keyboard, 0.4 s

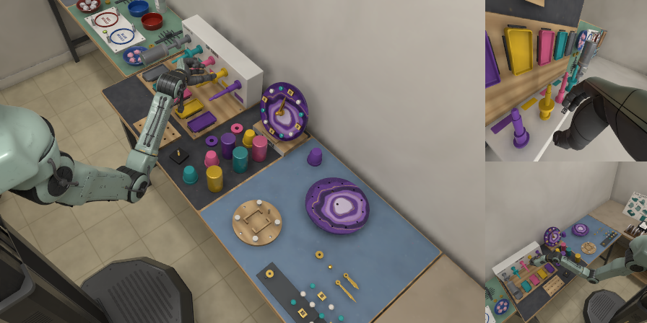R -126 1021 1119, 78 35 52, -61 24 75, 58, tips 20 17 148, 31 95 150, 8 94 149, -13 48 80. Base. Camera 1210, 1 82 57, 100 -1 0

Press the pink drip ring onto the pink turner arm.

> d55 r14 s43 k8 e9 j19
